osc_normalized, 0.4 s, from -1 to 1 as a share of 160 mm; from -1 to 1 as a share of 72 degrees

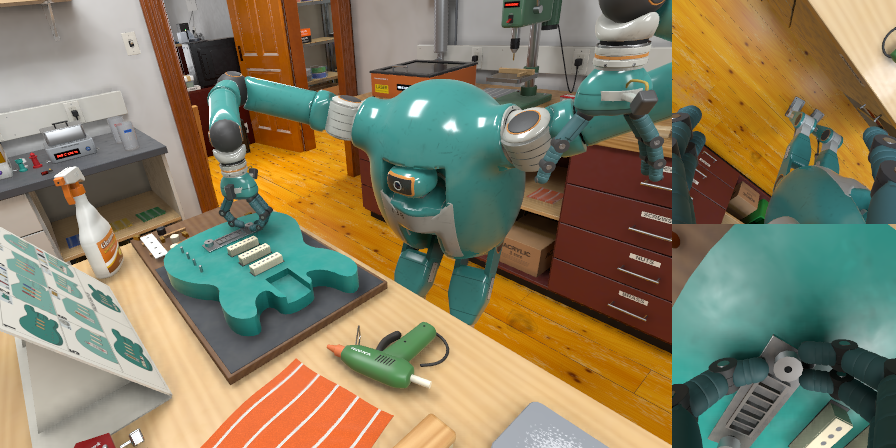R 418 -307 927, -1 0 -100, -36 93 0, 21, tips 0 -20 129, 12 18 130, -12 18 131. L 287 380 1134, 0 1 -100, 50 -87 0, 126, tips 0 75 145, 12 -74 147, -12 -74 147. Base. Camera 959 438 1397, -67 -57 -48, -60 79 -11

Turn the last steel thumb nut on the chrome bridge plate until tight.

[0.004, 0.004, -0.006, 0.000, 0.000, 0.009, 0.84, 0.000, 0.040, 0.000, 0.000, -0.007, 0.001, 0.000, -0.051, 0.000, 0.000, 0.000, 0.000, 0.000, 0.000, 0.000, -1.00, 0.000, 0.000, 0.000, 0.000, 0.000, 0.000, 0.000, 0.000, 0.000, 0.000, 0.000, 0.000]
